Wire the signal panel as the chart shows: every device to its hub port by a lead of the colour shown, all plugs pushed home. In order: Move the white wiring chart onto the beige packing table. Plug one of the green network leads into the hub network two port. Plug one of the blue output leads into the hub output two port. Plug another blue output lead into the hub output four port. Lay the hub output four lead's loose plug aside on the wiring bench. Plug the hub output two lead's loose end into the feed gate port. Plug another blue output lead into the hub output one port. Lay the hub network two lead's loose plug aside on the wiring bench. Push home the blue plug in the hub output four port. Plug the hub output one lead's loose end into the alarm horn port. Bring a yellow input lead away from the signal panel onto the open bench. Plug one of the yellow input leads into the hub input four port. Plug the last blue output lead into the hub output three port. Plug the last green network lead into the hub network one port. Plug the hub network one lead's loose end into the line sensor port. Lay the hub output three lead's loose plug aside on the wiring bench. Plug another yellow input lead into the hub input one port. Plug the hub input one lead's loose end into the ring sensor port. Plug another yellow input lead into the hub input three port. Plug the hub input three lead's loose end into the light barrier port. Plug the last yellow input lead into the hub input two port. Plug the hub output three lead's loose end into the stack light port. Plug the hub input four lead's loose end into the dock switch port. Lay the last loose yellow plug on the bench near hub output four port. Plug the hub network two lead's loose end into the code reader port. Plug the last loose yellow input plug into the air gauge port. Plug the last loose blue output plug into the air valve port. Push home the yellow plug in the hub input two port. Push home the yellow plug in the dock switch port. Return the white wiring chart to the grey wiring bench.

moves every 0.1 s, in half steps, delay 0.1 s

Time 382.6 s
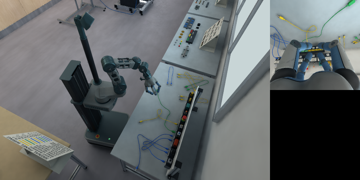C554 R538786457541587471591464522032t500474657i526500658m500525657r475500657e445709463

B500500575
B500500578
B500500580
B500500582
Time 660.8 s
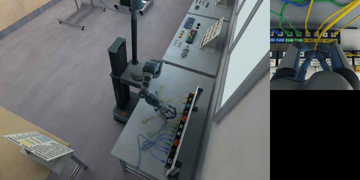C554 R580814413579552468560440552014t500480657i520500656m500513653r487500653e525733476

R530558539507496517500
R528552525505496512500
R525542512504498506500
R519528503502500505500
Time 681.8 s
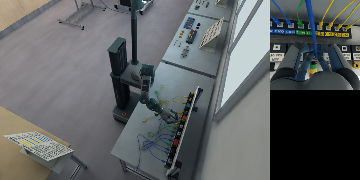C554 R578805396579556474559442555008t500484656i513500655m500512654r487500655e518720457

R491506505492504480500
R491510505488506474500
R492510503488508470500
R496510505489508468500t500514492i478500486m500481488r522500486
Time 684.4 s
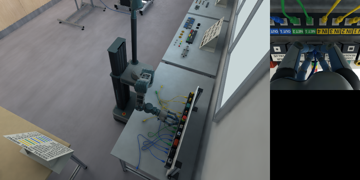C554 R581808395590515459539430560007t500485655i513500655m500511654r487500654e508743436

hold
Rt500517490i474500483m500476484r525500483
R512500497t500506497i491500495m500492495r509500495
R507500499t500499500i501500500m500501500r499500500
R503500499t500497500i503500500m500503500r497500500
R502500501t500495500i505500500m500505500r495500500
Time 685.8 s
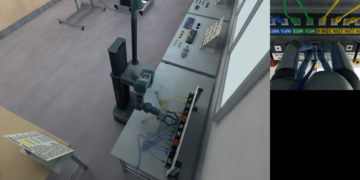C554 R579808396590515460539430560032t500475657i525500657m500525657r474500657e506743437

R456474521503502508500m500501500
R440462527507506517500
R429458532513514524500e497396603
R429464532515520525500e525402628
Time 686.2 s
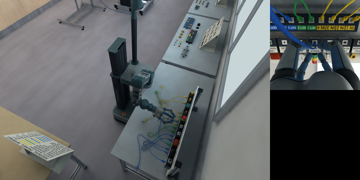C554 R570803400588521458544431557033t500474657i525500657m500526657r474500657e500733445

R441474529513526524500e548424626
R454484522513528520500e563444613
R463492516514532516500e572462599
R472494513512532512500e572474589
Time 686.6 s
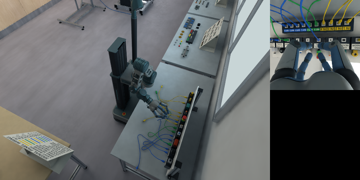C554 R556798406574540446564435541033t500474657i525500657m500526657r474500657e508716470

R483496507507520508500
hold
hold
hold
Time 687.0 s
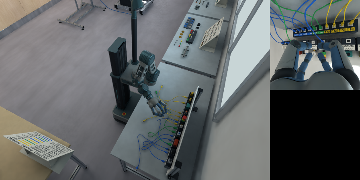C554 R552797407563547438573437527033t500474657i525500657m500526657r474500657e517712482

hold
hold
R489500504505516504500
R480500508507530508500
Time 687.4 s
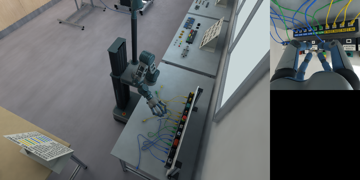C554 R552797407563547438573437527033t500474657i525500657m500526657r474500657e518712482

R479500512509536509500
R478502509512536508500
R476504508512536508500
R478504509513536506500
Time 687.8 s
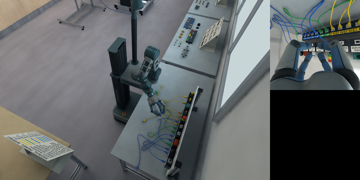C554 R547798409544555429580440504034t500474657i525500657m500526657r474500657e529710495

R476506508511538505500
R474508507511538505500e534502559
R474510507509538504500e526504551
R475510510510538503500e519504538
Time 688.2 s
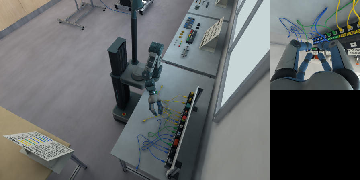C554 R541800410523562425580444478034t500474657i525500657m500526657r474500657e538709507

R473514505510540503500e517504528
R473516505508540502500
R477516506508538502500
R476520504508538502500
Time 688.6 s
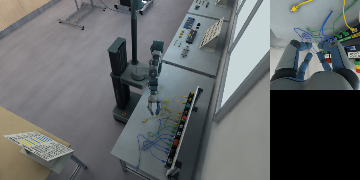C554 R535802412501567425571447453034t500474657i526500657m500526657r474500657e541710513

R478522505506538501500
R479520506507538499500
R480522504507538499500
R479526501507538499500
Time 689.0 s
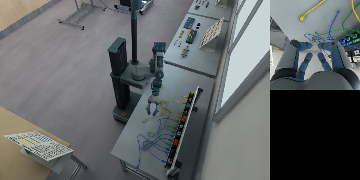C554 R529807413482571432554449433034t500474657i526500657m500526657r474500657e544711510

R480528504505538498500
R479530503505538498500
R479534503503538499500
R479538501502538501500
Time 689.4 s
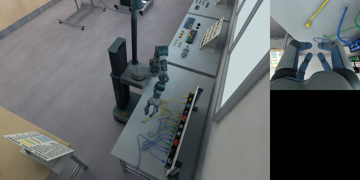C554 R524812414465574442532452419034t500474657i526500657m500526657r474500657e548714501

R481544502500538500500
R479548501500538500500
R479554501500536500500
R482554500500532500500
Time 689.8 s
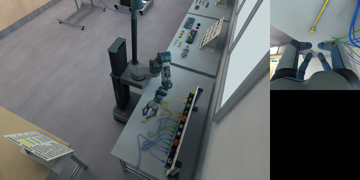C554 R519822415450574455508452412034t500474657i526500657m500526657r474500657e552721489

R488534501500520500500
hold
hold
hold
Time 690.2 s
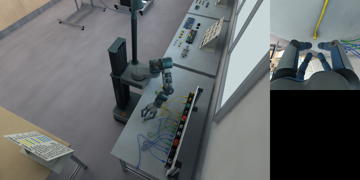C554 R516829415444574463494452412034t500474657i526500657m500526657r474500657e555726481

R498516495495500511500
R495530493489502519500
R498536495487502522500
R497534496488502521500
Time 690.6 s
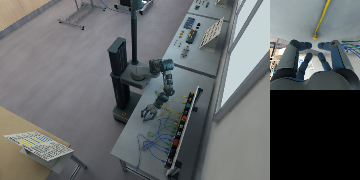C554 R516832414439569461497449414034t500474657i526500657m500526657r474500657e558731478

R499530497491500514500
R500526500
R500516500
R500510500t500505500i495500500m500496500r504500500
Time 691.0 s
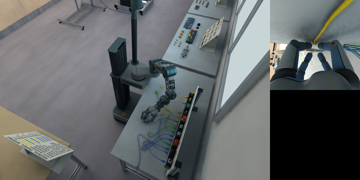C554 R515838413432560457502443418034t500474657i526500657m500526657r474500657e563741473

R500508500
R501508503t500505500i495500500m500496500r504500500
R503506504t500505500i495500500m500496500r504500500
R504508502t500499500i501500500m500496500r504500500
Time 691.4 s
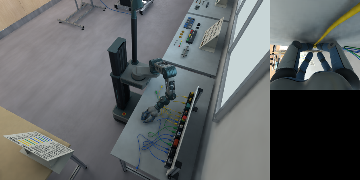C554 R515840414432560457502443418025t500479657i521500657m500523657r478500657e564742473

Rm500496500r504500500
Rt500503499i496500499m500498499r502500499
Rt500506498i492500497m500494497r506500497
Rm500495497
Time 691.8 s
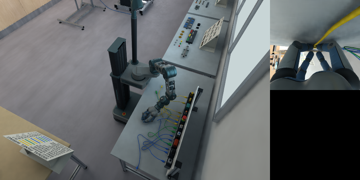C554 R515840414432560457502443418020t500480657i520500657m500519657r482500657e564742473

Rr504500498
hold
hold
R500500500
R500496500
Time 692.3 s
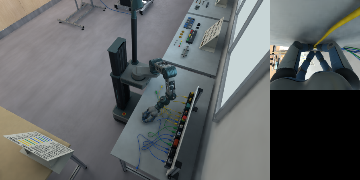C554 R515840414432560457502443418014t500481657i519500657m500514654r486500655e564742473

R499494502
R499490502t500503499i495500498m500502501r498500501
R497482496500498500500t500502499m500503501r497500501
R493472492500494500500e487480514
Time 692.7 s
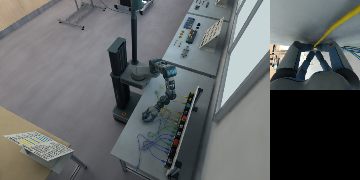C554 R516839414432560457502443418014t500481657i519500657m500514654r486500655e564741473

R487458485500486500500t500503499i495500498e475466523
R486446478500478500500
R488446474501470498500
R489450472501464498500
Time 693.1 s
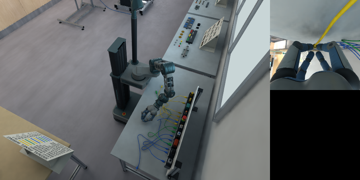C554 R514831411437560451510444418017t500480657i520500657m500517655r483500655e559734478

R492454471501462498500
R493460470503462499500m500499500r501500500
R494462471503462499500t500504498i494500497r501500499
R495462469501460498500t500505498i493500497m500498499r502500499
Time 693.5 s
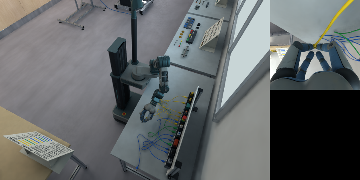C554 R512821404453561437531445423017t500480657i520500657m500517655r483500656e549723484

R496462467501460498500i492500497m500498499r502500499
R498462463500460500500
R501462462498460499500
R502464463499460497500
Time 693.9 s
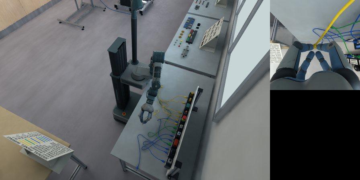C554 R512813397472562426552445434015t500481657i519500658m500515655r485500655e539716489

R503466462501460498500
R506468461501460498500
R508470461501460498500
R507470463498460499500
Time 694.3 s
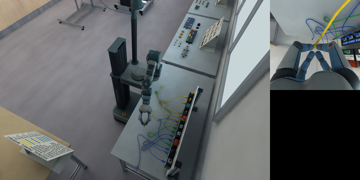C554 R514805389495562422568445452015t500481657i519500658m500515654r486500654e531714488

R509472462498458499500
R512474461501458498500
R514476462501460498500
R516476463501460498500
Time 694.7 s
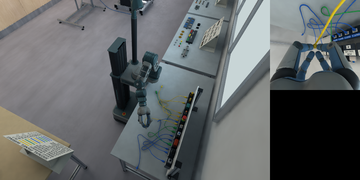C554 R516799381517562423579445474015t500481657i519500658m500515654r486500654e523715482

R518478462501460498500
R518480462499460497500
R521484466497460496500
R522486468495460496500
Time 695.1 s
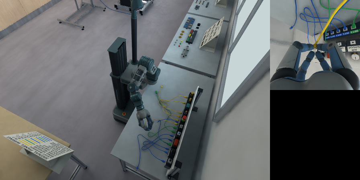C554 R521794373539562431583444497015t500481657i519500658m500515654r486500654e515718472

R524488469494462495500
R527490468493462492500
R532492467492462489500
R537494465491464487500
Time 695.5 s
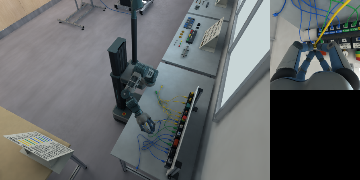C554 R527791367559557443578442523015t500481657i519500658m500515654r486500654e505725459

R550500462486468482500
R561508461485474477500
R567518464485478472500
R567524468485482471500
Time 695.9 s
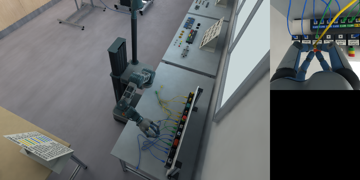C554 R537790359577545455563437545015t500481657i519500658m500515654r486500654e496737444

R561532472489490477500
R557538474494496486500
R545536482
R528530487
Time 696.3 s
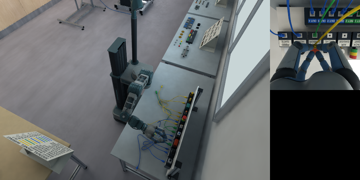C554 R551796353587529460548432556015t500481657i519500658m500515654r486500654e496751433

R512516493t500504498m500501500r499500500
R505506498t500502499i495500497m500503501r498500501
hold
Rt500503499i496500498r498500501
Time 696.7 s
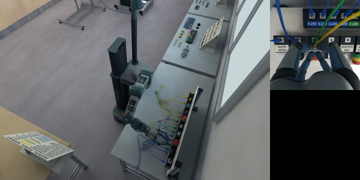C554 R554800351587528460548432556016t500481657i519500658m500515655r485500655e498754431

R500500500
R504504497
R507508495501498503500
R507508495t500502499i497500499m500501501r498500501
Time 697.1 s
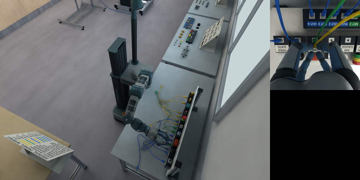C554 R555800351587528460548432556018t500480657i520500657m500517655r483500655e498754431

R504504497t500499500i500500499m500503502r496500502
R502502501t500498500i502500500m500504502r495500502
R503504499t500498500m500504501
R503504499
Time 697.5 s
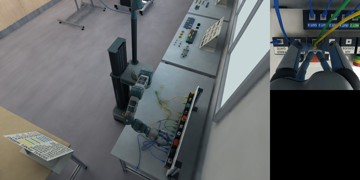C554 R556801350587529461548433556021t500479657i521500657m500519657r480500657e498755430

R503504499t500499500i501500500
hold
hold
hold
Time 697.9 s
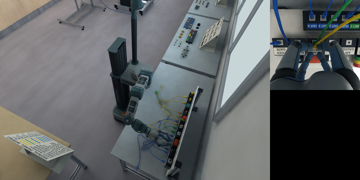C554 R556802350587529461548432556026t500477658i522500657m500522657r479500657e498755430

hold
hold
Rt500501500
Rt500503500i498500500m500498500r502500500
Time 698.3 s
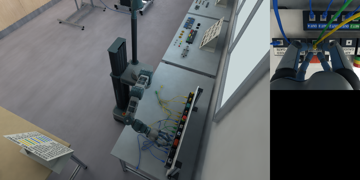C554 R556802350587529461548432556026t500477658i522500657m500522657r479500657e498755430

Rt500501500i495500500m500496500r505500500
Ri499500500
Rt500502499i498500499m500499499r501500499
Rt500506498i494500497m500496498r504500497
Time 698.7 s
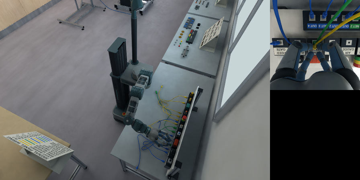C554 R556802350587529461548432556023t500478658i521500658m500519657r482500658e498755430

Rt500508497i491500496m500493497r507500496
Ri491500496m500494497
Ri491500496
hold
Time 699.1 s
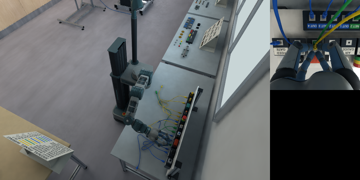C554 R556802350587529461548432556014t500481657i520500657m500514655r488500654e498755430

R496494503
R493488505
R486476515
R481466526501498503500
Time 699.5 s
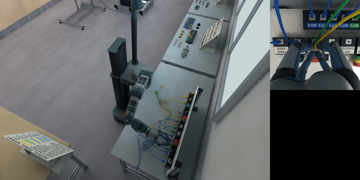C554 R555801350587529461548432556013t500481657i520500657m500513654r489500654e498754431

R487462554505498509500
R501464580506498514500e532424567
R522474597506498516500
R533486601507498517500
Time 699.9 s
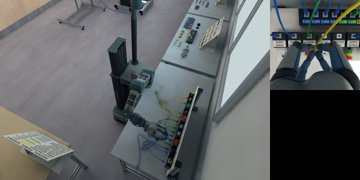C554 R552794361586535462551434555013t500481657i520500657m500513654r489500654e500743440

R540496600508496515500
R547502601508496515500
R550510598507496517500
R553514597507496517500
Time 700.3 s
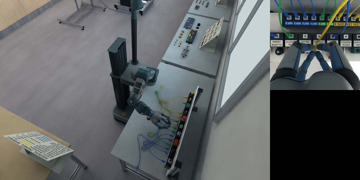C554 R560793383582546465558437552013t500481657i520500657m500513654r489500654e512728457

R556518594508496515500
R559522589508498515500
R561528576508498515500
R561534563506496514500
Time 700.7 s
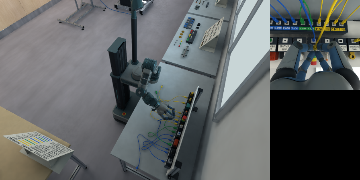C554 R572797403577556468564441550013t500481657i520500657m500513654r489500654e524720473

R551536541505498512500
R540534518
R522522504
R507510499
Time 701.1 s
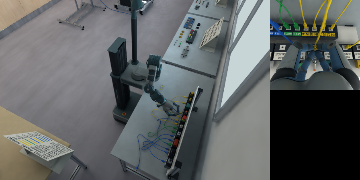C554 R583804412573563471567445549013t500481657i520500657m500513654r489500654e532718479

hold
hold
R505502498501502507500t500508496i486500493m500495497r505500497
R512502495503506512500t500517491i473500484m500482489r518500489
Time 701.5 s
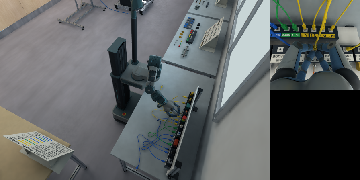C554 R584806412572563471567445549013t500481657i520500657m500513654r489500654e533719478

R513500495t500526483i460500470m500469476r530500476
R508500497t500528482i458500467m500468474r531500474
R504500497
Rt500526483
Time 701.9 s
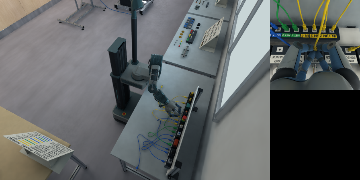C554 R586806411568567470572448546007t500483655i519500656m500509652r493500652e536718481

hold
hold
R501502498
R502502496
R504502495
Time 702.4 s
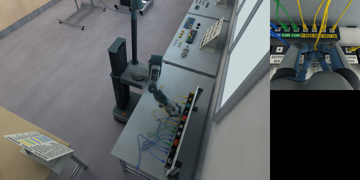C554 R586806411568567470572448546007t500483655i519500656m500509652r493500652e536718480

R507500495
R511498496
R513498495t500525484i458501467
R518496495
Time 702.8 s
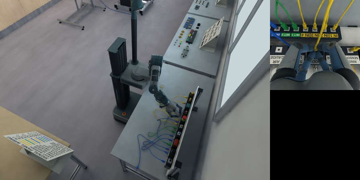C554 R588806410568567470572448546006t500484655i519500656m500509652r493500651e536718480

R521496494500500500500
R523496494
R526496493i458501466
Rt500526483i458500467
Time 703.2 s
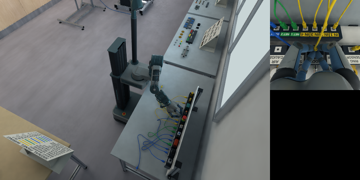C554 R589806409567568471573448545006t500484655i519500656m500509652r493500651e538718480

R520496496
hold
hold
R512498497t500514492i476500486m500484489r516500489
R507498499t500499500i500500499m500501500r501500500
